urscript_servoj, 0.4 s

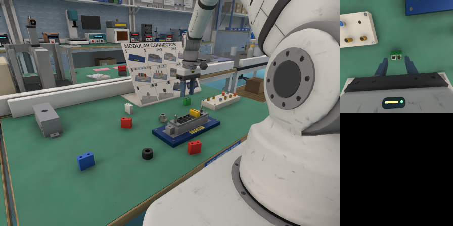R joints 33 53 80 0 47 147, 598 -347 60, 0 0 -100, 1 100 0, 47. Torso joints 529. Base. Camera 26 275 346, 67 -61 -42, -66 -75 4
servoj([0.5733, 0.9295, 1.3901, 0.0034, 0.8207, 2.5712])
rq_move(146)
set_torso([0.529])
set_base([0.000, 0.000, 0.0000])

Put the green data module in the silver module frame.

servoj([0.5730, 0.9403, 1.3883, 0.0038, 0.8116, 2.5711])
